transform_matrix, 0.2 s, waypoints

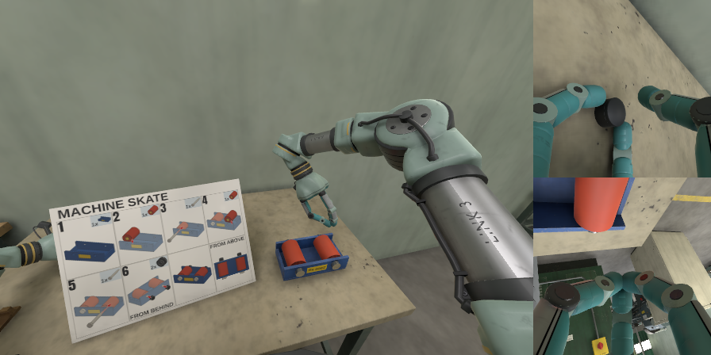R 477 -236 162, -47 -45 -76, -8 -83 54, 0, tips 0 -7 147, 6 4 148, -7 4 147. L 649 525 23, 78 -47 -42, 36 -22 91, 33, tips 0 24 147, 22 -12 147, -21 -12 147. Base. Camera 117 -8 514, 87 -11 -48, -12 -99 0
right matrix: 0.878 -0.080 -0.471 0.477 -0.317 -0.835 -0.450 -0.236 -0.357 0.545 -0.759 0.162; gripper: 0.000; thumb: 0.000 -0.007 0.147; index: 0.006 0.004 0.148; middle: -0.007 0.004 0.147
left matrix: 0.516 0.361 0.777 0.649 0.857 -0.216 -0.469 0.525 -0.002 0.907 -0.421 0.023; gripper: 0.033; thumb: 0.000 0.024 0.147; index: 0.022 -0.012 0.147; middle: -0.021 -0.012 0.147
base: 0.000 0.000 0.000

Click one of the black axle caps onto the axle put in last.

right matrix: 0.878 -0.080 -0.471 0.477 -0.318 -0.834 -0.451 -0.236 -0.357 0.545 -0.758 0.162; thumb: 0.000 -0.003 0.145; index: 0.000 0.000 0.144; middle: -0.002 0.000 0.144
left matrix: 0.516 0.362 0.777 0.649 0.857 -0.215 -0.469 0.525 -0.003 0.907 -0.421 0.021; gripper: 0.023; thumb: 0.000 0.019 0.147; index: 0.017 -0.009 0.147; middle: -0.015 -0.009 0.147
